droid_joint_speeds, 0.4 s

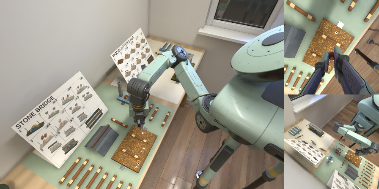R joints 26 111 -65 125 -59 97 149, 471 233 164, 0 0 -100, -69 -73 0, 10. Torso joints 590. Base. Camera 120 578 887, 48 -50 -72, -72 -69 0

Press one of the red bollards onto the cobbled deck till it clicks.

[0.00, 0.00, 0.00, 0.00, 0.00, 0.00, 0.00, 1.00, 0.000, 0.009, -0.030, 0.000]
